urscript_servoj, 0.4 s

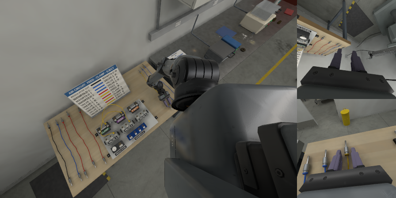R joints 6 48 -71 41 -71 30 109, -7 -407 20, -53 62 -58, 76 65 0, 31. L joints -48 27 -8 130 10 -38 6, 301 277 216, 68 -1 -73, 18 97 16, 31. Torso joints 737. Base. Head -87 67. Camera 163 -58 965, 2 -39 -92, -100 -5 0
servoj([0.1120, 0.8394, -1.2343, 0.7211, -1.2410, 0.5212, 1.9019]) # right
rq_move(172) # right
servoj([-0.8438, 0.4728, -0.1363, 2.2672, 0.1766, -0.6596, 0.1133]) # left
rq_move(170) # left
set_torso([0.737])
set_base([0.000, 0.000, 0.0000])
set_head([-1.5186, 1.1732])

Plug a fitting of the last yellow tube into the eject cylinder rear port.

servoj([0.1133, 0.8382, -1.2358, 0.7189, -1.2418, 0.5227, 1.9006]) # right
rq_move(255) # right
